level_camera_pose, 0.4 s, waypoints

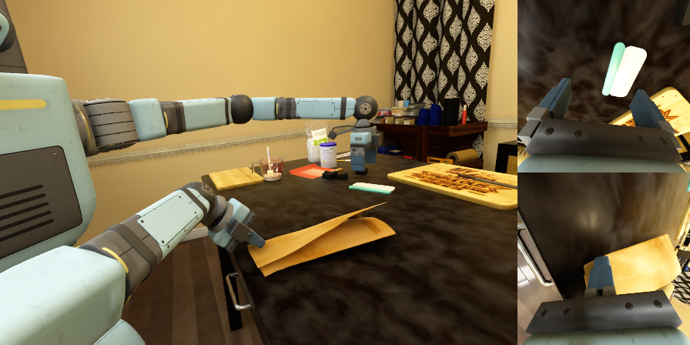R -35 294 541, 62 72 30, 65 -69 33, 0. L 321 211 825, 0 100 0, 66 0 75, 94. Camera 310, -2 24 97, 99 10 0
R491573385562572530565431533000 L580553456500600500566500575094

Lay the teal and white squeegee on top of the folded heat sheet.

R492576385561573530566432533000 L587563464500600500569500572094
